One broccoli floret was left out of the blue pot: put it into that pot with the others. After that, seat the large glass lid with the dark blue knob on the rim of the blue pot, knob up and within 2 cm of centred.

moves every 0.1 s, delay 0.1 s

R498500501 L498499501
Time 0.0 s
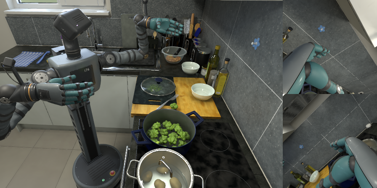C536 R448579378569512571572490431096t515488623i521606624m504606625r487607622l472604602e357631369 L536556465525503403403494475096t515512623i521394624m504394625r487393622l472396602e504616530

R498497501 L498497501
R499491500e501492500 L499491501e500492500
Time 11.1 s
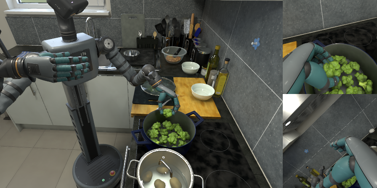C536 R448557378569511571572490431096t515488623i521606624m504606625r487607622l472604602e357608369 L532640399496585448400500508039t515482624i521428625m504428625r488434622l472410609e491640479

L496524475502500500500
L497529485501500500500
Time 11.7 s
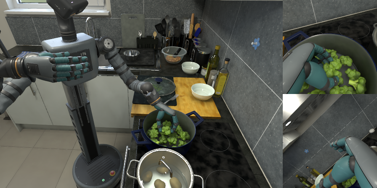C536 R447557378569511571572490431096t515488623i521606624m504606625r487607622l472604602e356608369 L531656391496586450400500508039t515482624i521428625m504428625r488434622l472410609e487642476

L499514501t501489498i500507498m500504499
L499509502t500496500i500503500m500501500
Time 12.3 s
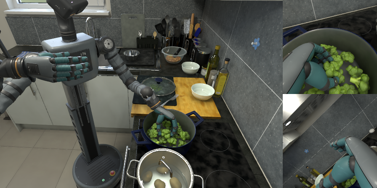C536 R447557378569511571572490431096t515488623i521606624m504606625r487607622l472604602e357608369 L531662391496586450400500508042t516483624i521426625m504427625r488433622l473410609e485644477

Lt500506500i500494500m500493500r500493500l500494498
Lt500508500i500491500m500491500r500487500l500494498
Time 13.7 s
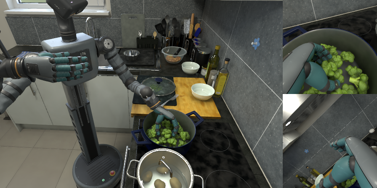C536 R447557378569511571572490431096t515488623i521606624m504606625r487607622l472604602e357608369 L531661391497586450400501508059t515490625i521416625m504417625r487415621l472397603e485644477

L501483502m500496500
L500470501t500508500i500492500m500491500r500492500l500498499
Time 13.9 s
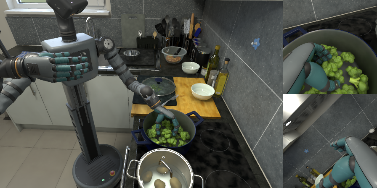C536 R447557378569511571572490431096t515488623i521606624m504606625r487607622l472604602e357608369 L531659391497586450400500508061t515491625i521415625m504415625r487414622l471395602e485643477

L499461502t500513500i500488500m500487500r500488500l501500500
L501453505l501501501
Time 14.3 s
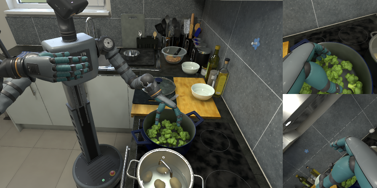C536 R447557378569511571572490431096t515488623i521606624m504606625r487607622l472604602e356608369 L531642392496586449400501508087t515504625i521403626m503402625r487402622l472395602e489639473

L513476539499494500500e513495518
L516489548498492500500
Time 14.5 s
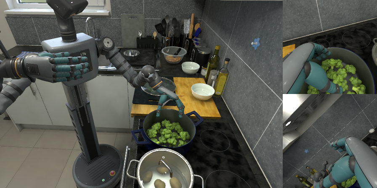C536 R447557378569511571572490431096t515488623i521606624m504606625r487607622l472604602e356608369 L534634398498586449400501505088t515505625i521402626m503402625r487402622l472396602e493636473

L517498550498492500500l500501500
L518502550499493500500l500502501
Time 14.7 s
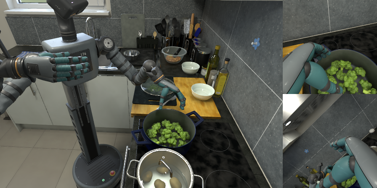C536 R447557378569511571572490431096t515488623i521606624m504606625r487607622l472604602e356608369 L539633411502585448400501497088t515505625i521402626m503402625r487402622l472396602e494638483

L518502550499493500500l500502501
L517502550498492499500l501504502
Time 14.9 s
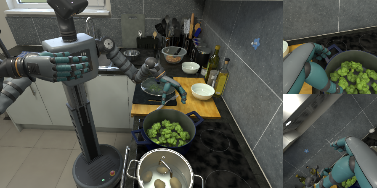C536 R447557378569512571572490431096t515488623i521606624m504606625r487607622l472604602e356608369 L542633419504585447400501493088t515505625i521402626m503402625r487402622l472397603e494638487

L515502550498492499500l501504502
L512503551499492500500l500504502
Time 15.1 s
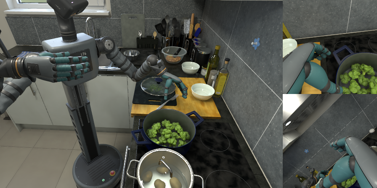C536 R448557378569512571572490431096t515488623i521606624m504606625r487607622l472604602e357608369 L546634430508584446401501487088t515505625i521402626m503402625r487402622l472399604e493640494

L508503552499491500500l500503502
L504503552499491499500
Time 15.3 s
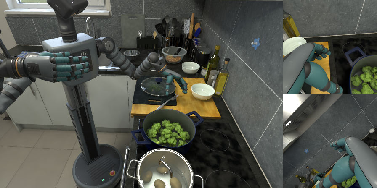C536 R448557378569512571572490431096t515488623i521606624m504606625r487607622l472604602e357608369 L549634441511583446402501481088t515505625i521402626m503402625r487402622l472402605e490640502

L501504552499491499500l500499500
L497505552498492500500
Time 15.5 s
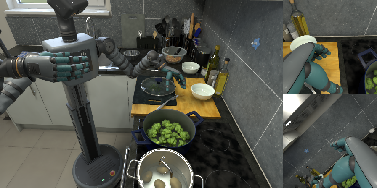C536 R448557378569512571572490431096t515488623i521606624m504606625r487607622l472604602e357608369 L550635453516583446403502474088t515505625i521402626m503402625r487402622l473403606e486642508

L494505552498492500500
L490505552499492500500
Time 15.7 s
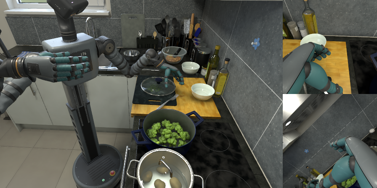C536 R448557378569512571572490431096t515488623i521606624m504606625r487607622l472604602e357608369 L549636464519581445405501468088t515505625i521402626m503402625r487402622l473402605e480643513

L488505551499492500500e468504518
L485505550499493499500
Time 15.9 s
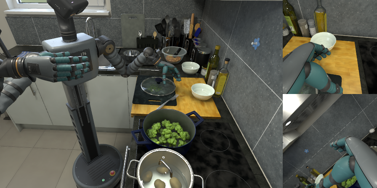C536 R448557378569512571572490431096t515488623i521606624m504606625r487607622l472604602e357608369 L547637476523581446407501463088t515505625i521402626m503402625r487402622l472401605e473645517

L483505550499493499500
L481505549499493500500
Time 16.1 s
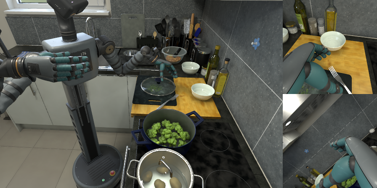C536 R448557378569512571572490431096t515488623i521606624m504606625r487607622l472604602e357608369 L543638490527580446410501456088t515505625i521402626m503402625r487402622l472401605e461646522

L479505548499494500500
L477506547499494500500
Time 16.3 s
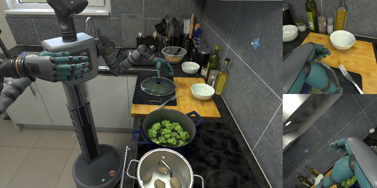C536 R448557378569512571572490431096t515488623i521606624m504606625r487607622l472604602e357608369 L539639500529580447412501452088t515505625i521402626m503402625r487402622l472401605e454646523

L476506545499493500500
L477505541499494500500
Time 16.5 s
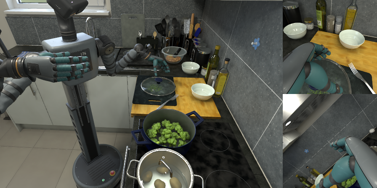C536 R448557378569512571572490431096t515488623i521606624m504606625r487607622l472604602e357608369 L535640508531579448414500449088t515505625i521402626m503402625r487402622l472401605e450646524

L480505535499495500500
L486504526499496500500
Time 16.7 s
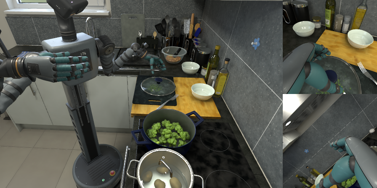C536 R447557378569512571572490431096t515488623i521606624m504606625r487607622l472604602e357608369 L530642518534579449417500445088t515505625i521402626m503402625r487402622l472401605e440646524

L491503517500497500500
L495501508
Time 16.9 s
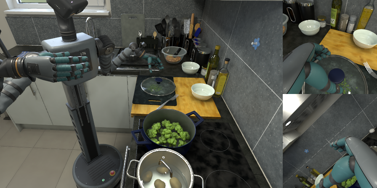C536 R447557378569512571572490431096t515488623i521606624m504606625r487607622l472604602e357608369 L528642522536578449418500443088t515505625i521402626m503402625r487402622l472401605e438645524

hold
L499500501
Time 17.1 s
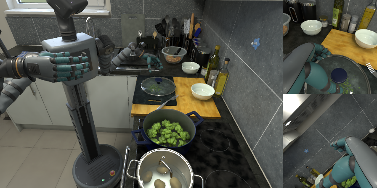C536 R448557378569511571572490431096t515488623i521606624m504606625r487607622l472604602e357608369 L528642522536579449418500443088t515505625i521402626m503402625r487402622l472401605e437645524

hold
L500501501t500498500i500502500m501503500r500503500l500502501
L501507497500500499500t500496500i500504500m501505500r500505500l500504502
L504515493501500498500t500496500i500504500m500505500r500505500l500504502
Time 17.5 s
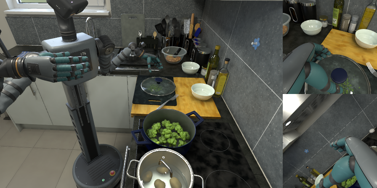C536 R448557378569511571572490431096t515488623i521606624m504606625r487607622l472604602e357608369 L528643522536579449418500442087t515505625i521403626m504402625r487402622l473402606e437645524

L506523490503500496500t500496500i500504500m500505500r500505500l500504502
L507528488503500495500t500496500i500504500
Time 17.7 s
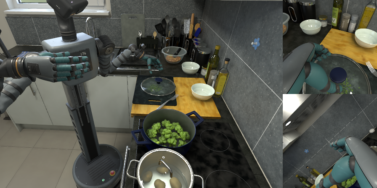C536 R447557378569512571572490431096t515488623i521606624m504606625r487607622l472604602e357608369 L529646521537578450418502443081t515501625i521406626m504406625r487406621l473405607e436647521

L506527490502500496500t500501500i499500500m500501500e489504483
L505523493502500498500t500495500i500502500m500501500e489499496
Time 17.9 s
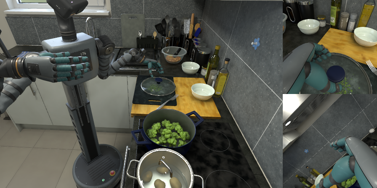C536 R448557378569512571572490431096t515488623i521606624m504606625r487607622l472604602e357608369 L530652518539578452418506443076t515499625i521408626m504409625r487409621l473407608e434649515

L503519497t500499500i500501500e490496503
L501515499t500497500m500501500e492495506
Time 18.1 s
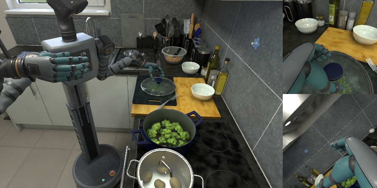C536 R447557378569511571572490431096t515488623i521606624m504606625r487607622l472604602e357608369 L532657516541578453418508443076t515499625i521408626m504409625r487409621l473407608e432649514

L500508500t500492500i500505500m500503500e495497504
L500503500t500499500i500501500m500501500e499499501
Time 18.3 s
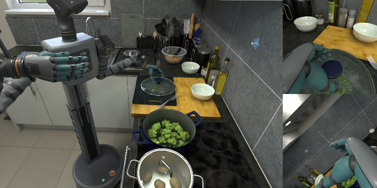C536 R447557378569511571572490431096t515488623i521606624m504606625r487607622l472604602e357608369 L532661516541578453418508443072t515497625i521410626m504409625r487409621l473407608e430647515

Lt500502500i500499500m500499500
Lt500500499i500502500m500503500r500503500l500501501
